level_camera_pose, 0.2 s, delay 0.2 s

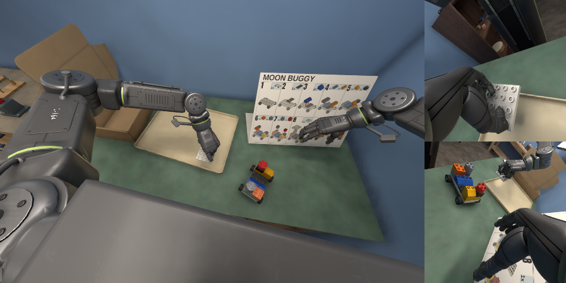R 376 442 270, 0 100 0, -99 0 12, 80, tips 13 -7 104, 18 85 106, 3 85 106, -11 86 102, -23 82 89. L -22 494 242, 0 100 1, -47 -1 88, 17, tips 14 -19 91, 15 -58 92, 5 -38 53, -8 -36 48, -19 -35 44. Camera 581, 0 86 52, 100 0 0
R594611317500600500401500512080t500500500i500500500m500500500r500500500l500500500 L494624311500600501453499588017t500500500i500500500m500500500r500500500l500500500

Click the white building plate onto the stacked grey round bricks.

Ri500501500l499503498 L521617289501600500474500596001t501489496i502510496r500500501
